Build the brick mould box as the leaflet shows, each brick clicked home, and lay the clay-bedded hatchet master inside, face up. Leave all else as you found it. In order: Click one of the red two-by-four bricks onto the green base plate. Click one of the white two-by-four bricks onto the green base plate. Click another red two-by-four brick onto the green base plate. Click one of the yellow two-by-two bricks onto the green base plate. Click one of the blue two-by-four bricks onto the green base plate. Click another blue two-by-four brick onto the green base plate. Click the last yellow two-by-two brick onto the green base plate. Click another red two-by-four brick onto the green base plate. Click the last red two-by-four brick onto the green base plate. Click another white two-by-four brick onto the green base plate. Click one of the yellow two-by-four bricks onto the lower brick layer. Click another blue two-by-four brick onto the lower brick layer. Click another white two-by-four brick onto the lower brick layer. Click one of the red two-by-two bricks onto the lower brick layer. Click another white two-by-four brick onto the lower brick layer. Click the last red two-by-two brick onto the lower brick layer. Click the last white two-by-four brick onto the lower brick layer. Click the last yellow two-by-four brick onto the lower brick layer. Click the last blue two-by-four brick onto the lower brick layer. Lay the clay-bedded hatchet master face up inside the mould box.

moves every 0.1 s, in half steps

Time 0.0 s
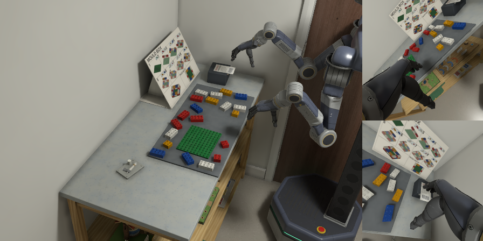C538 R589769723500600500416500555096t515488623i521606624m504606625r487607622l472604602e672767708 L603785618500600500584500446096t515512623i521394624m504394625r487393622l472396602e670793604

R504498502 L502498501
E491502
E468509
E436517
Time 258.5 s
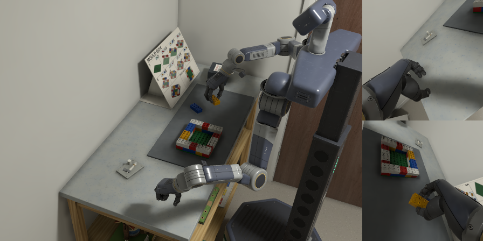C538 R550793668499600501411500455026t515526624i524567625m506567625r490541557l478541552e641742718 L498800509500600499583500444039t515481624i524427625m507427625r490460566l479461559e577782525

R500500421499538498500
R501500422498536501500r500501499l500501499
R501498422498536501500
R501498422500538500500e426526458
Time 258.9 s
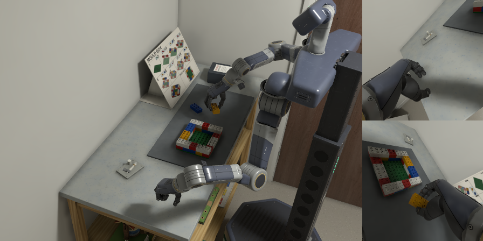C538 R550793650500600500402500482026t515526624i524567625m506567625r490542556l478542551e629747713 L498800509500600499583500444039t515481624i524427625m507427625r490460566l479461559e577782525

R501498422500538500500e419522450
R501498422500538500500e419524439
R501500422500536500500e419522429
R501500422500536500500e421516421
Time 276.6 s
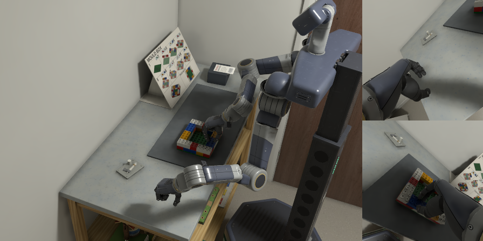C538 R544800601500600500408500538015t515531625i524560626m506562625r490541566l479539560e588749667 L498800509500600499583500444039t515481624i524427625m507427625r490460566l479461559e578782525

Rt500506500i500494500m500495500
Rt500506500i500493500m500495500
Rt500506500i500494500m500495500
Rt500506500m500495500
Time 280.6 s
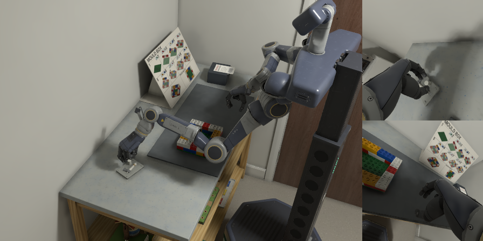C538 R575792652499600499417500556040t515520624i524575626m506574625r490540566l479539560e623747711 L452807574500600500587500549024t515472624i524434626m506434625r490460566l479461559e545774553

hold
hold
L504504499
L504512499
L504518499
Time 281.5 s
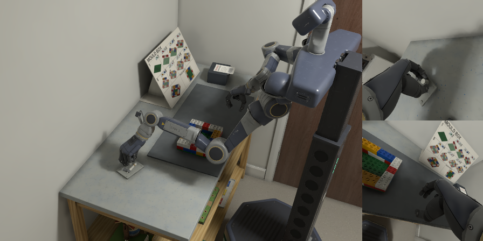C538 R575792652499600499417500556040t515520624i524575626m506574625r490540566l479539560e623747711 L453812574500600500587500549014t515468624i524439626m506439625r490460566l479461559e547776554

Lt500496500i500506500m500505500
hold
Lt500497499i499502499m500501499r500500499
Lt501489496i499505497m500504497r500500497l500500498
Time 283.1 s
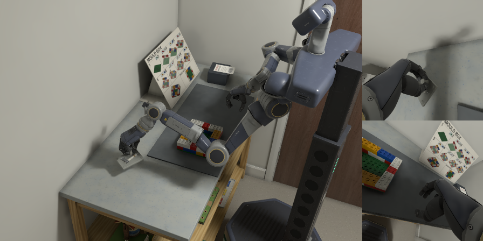C538 R575792652499600499417500556040t515520624i524575626m506574625r490540566l479539560e623747711 L455796575500600500598500521006t515464624i524444625m506441625r491459557l478459551e546774549

L525460509500538500500r499498499l500499499
L533466514500538500500
L537474516500536500500
L542484516500536500500
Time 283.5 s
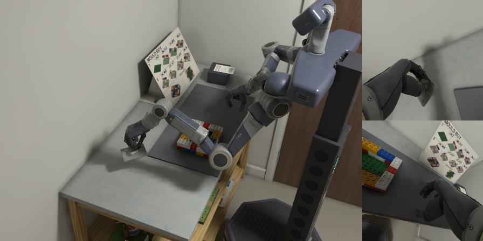C538 R575792652499600499417500556040t515520624i524575626m506574625r490540566l479539560e623747711 L462790578500600500600500492005t515463623i524445624m505441625r490458556l478458551e549776545

L544490519500538500500
L545496518500538500500
L545498518500536500500
L545498518499536498500m500510495r500499500
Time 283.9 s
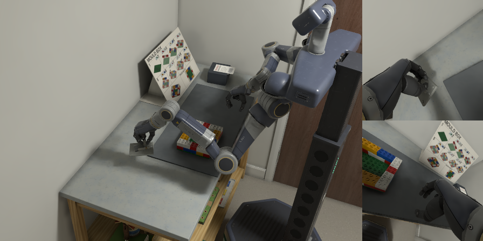C538 R575792652499600499417500556040t515520624i524575626m506574625r490540566l479539560e623747711 L471790582500600500593500464005t516463624i524445624m505441625r490458556l478458551e554779543

L543498517499534498500
L525498509502522499500
L509496503
hold
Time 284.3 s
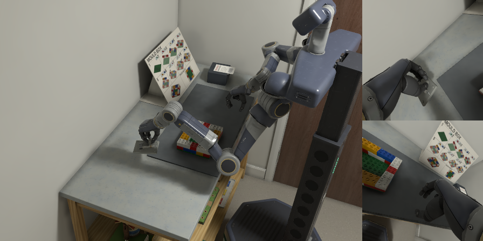C538 R575792652499600499417500556040t515520624i524575626m506574625r490540566l479539560e623747711 L476790584500600500587500452005t516463624i524445624m506441625r490457556l478458551e556780543

hold
L520498508500516500500
L539498515500532500500
L547498517500536500500e514504488
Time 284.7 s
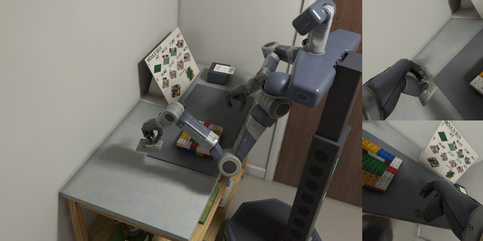C538 R575792652499600499417500556040t515520624i524575626m506574625r490540566l479539560e623747711 L481790586501600500579500439005t516463624i524445624m506441625r490457556l478458551e558781542

L547498520500536500500
L545498518500538500500
L545498518500538500500
L544498519500536500500
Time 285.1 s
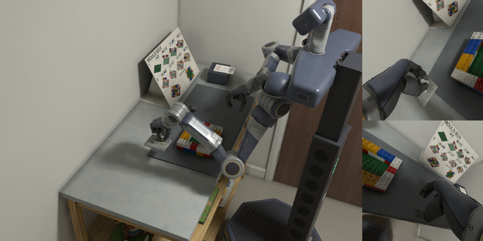C538 R575792652499600499417500556040t515520624i524575626m506574625r490540566l479539560e624747711 L491790590500600500558500419005t516463624i524445624m506441625r490457556l478458551e560782541

L544498519500538500500
L545498518500538500500
L545498518500536500500t501485494i498506498m500511494
L545498518500536500500
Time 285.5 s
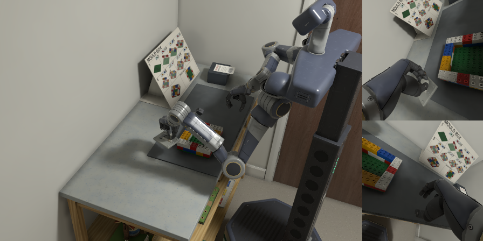C538 R575792652499600499417500556040t515520624i524575626m506574625r490540566l479539560e624747711 L500790594500600500533500405005t516463623i524444625m506441625r490457556l478458551e561782541

L545498518500538500500
L545498518502538499500
L544498519502536499500
L544498519500536500500
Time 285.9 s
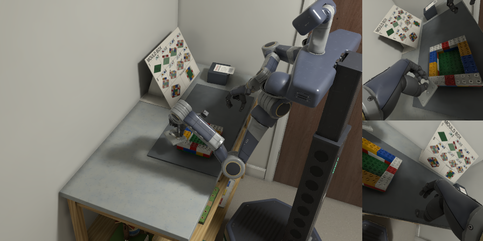C538 R575792652499600499417500556040t515520624i524575626m506574625r490540566l479539560e624747711 L510790598500600500504500400005t516463623i524444625m506441625r490457556l478458551e562783541

L545498518499538498500
L545498518499538498500e491494497
L545498518500536500500e487490487
L545496518501536502500e483484478
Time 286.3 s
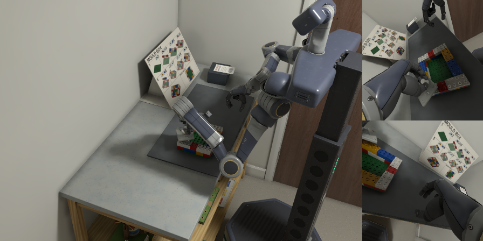C538 R575792652499600499417500556040t515520624i524575626m506574625r490540566l479539560e624747711 L520790602500600500475500403005t516463623i524444625m506441625r490457556l478458551e560781540

L544498516500538500500e480478473
L543500517500538500500e475472473
L544502519502536499500e473472474
L543506517502536499500e475474481
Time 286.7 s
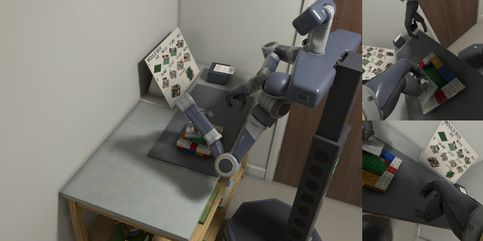C538 R575792652499600499417500556040t515520624i524575626m506574625r490540566l479539560e623747711 L529790606500600500448500414005t516463623i524444625m506441625r490457556l478458551e555776534

L540508517500534500500e478476488
L531512511500528500500e482480491
L519516507500520500500e488490496
L509514503500510500500e496498501
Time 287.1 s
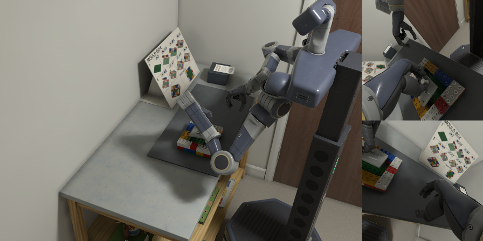C538 R575792652499600499417500556040t515520624i524575626m506574625r490540566l479539560e623747711 L535794608500600500433500426005t516463623i524444625m506441625r490457556l478458551e551772532

L504508499
L502504499
L502502499
hold
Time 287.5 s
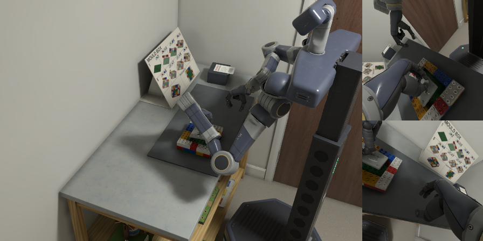C538 R575792652499600499417500556040t515520624i524575626m506574625r490540566l479539560e623747711 L535795608500600500433500426005t516463623i524444625m506441625r490457556l478458551e551772532

hold
hold
L504508499509502506500
L506518498516504513500
L506526498511502509500
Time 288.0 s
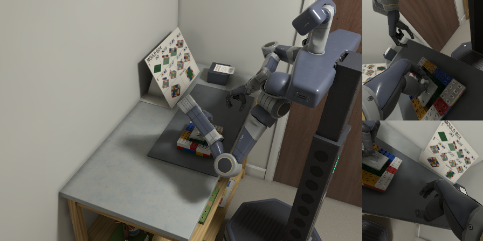C538 R575792652499600499417500556040t515520624i524575626m506574625r490540566l479539560e623747711 L535797608495600506432501427005t516463623i524444625m506441625r490457556l478458551e556775531

L504530499
L503532501501500502500
L503532501
L502526499
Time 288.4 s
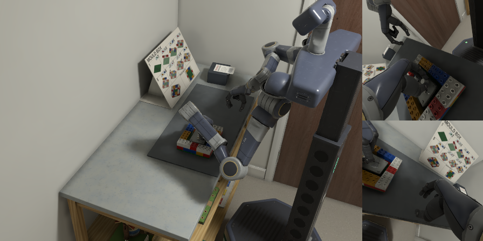C538 R575792652499600499417500556040t515520624i524575626m506574625r490540566l479539560e623747711 L535805609494600507432501427005t516463623i524444625m506441625r490457556l478458551e561779531

L502518499
L503510501
L503506501
L502504499
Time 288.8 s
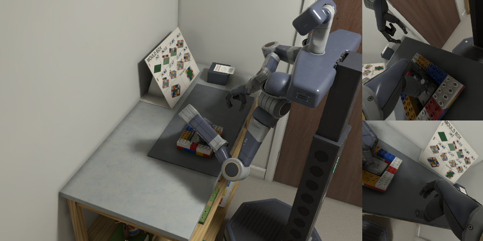C538 R575792652499600499417500556040t515520624i524575626m506574625r490540566l479539560e623747711 L535807609494599508432501427006t516464623i524445625m506442624r490457556l478458551e563780531

L502506499
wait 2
Lt500488496i499503499m500508496
L502504499t500496499i500501500m500503499
Lt500501500i500499500m500499500
L502502499t500502500i500498500m500498500
Lt500503500i500497500m500497500
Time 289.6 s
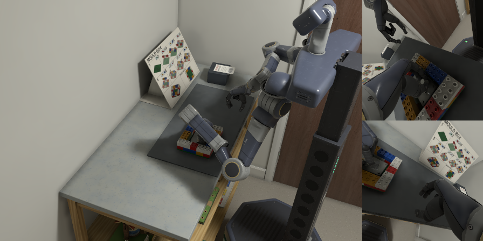C538 R575792652499600499417500556040t515520624i524575626m506574625r490540566l479539560e624747711 L535808609494599508432501427009t516466624i524444625m506440624r490457556l478458551e563780531

L502498499t500504500i500496500m500496500
L502482499
L502462499i500497500m500499500
L499438496499500498500i500496500r500500503l500501501e462474494
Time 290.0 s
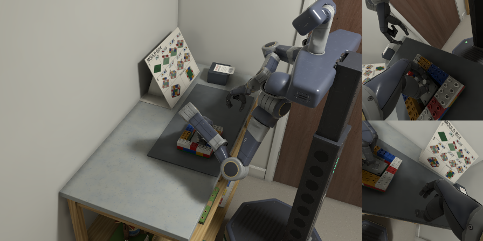C538 R575792652499600499417500556040t515520624i524575626m506574625r490540566l479539560e623747711 L535804608493600507432501427016t515469624i524439625m506437624r490457556l478458551e561779531

L496420491498500497500t500505501i500493501m500496501r500501504l501502505e451464492
L481420472498500497500t500513501i500485501m501487501r500502507l500501504e454458485
L468434452496500498500t500520501i500480501m501481501r500501504l501501506e458440463
L457460435495500496500m500484500r500500503e470430443
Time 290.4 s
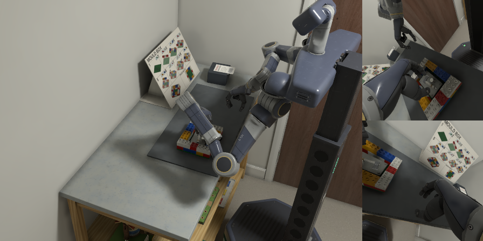C538 R575792652499600499417500556040t515520624i524575626m506574625r490540566l479539560e623747711 L531787602495600505432501427043t515482625i524424626m506424625r490459562l478460556e551768526

L449482423r500500502l501501504e485432441
L446494418498500497500m500497500r500500502l500500502e495444448
L447500420495500496500l500500501e496448457
L448504422495500496500r500501501e493452468
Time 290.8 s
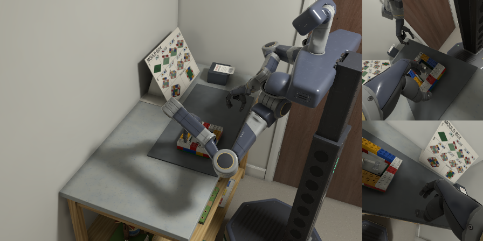C538 R575792652499600499417500556040t515520624i524575626m506574625r490540566l479539560e624747711 L519785585498600503432501427060t515491625i524416626m506416625r490459565l479461559e549755514

L452506428496500498500e494454473
L466516446497500499500r500501501e496462479
L480522466497500499500e497480492
L492514484e497494499
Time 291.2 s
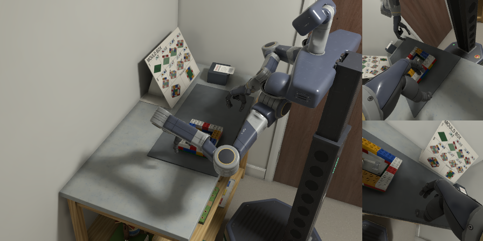C538 R575792652499600499417500556040t515520624i524575626m506574625r490540566l479539560e623747711 L510789572500600501432501427060t515491625i524416626m506416625r490460566l479461559e549748510

hold
L501498502
hold
hold
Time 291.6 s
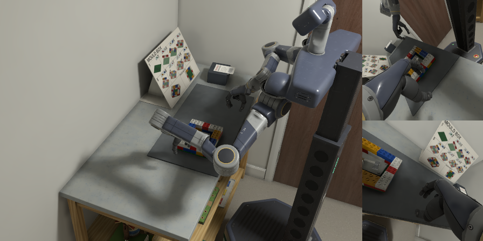C538 R575792652499600499417500556040t515520624i524575626m506574625r490540566l479539560e623747711 L509789572500600500432500427060t515491625i524416626m506416625r490460566l479461559e548747510

hold
hold
hold
hold
